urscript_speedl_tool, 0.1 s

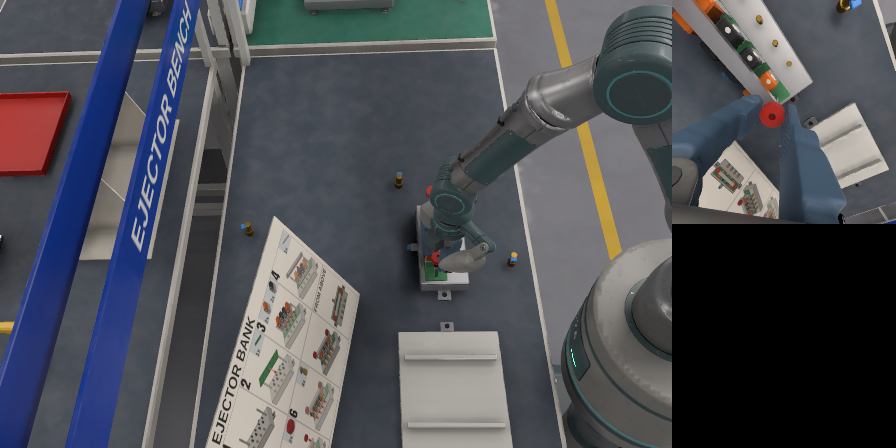R 147 1116 649, 0 100 0, 58 0 -82, 28. Base. Camera 1227, -5 83 56, 100 6 0

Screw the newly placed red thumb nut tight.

speedl(in_tool([-0.031, -0.002, 0.001, 0.02, 0.00, 2.12]), a=5)
rq_move(204)
set_base([0.000, 0.000, 0.00])
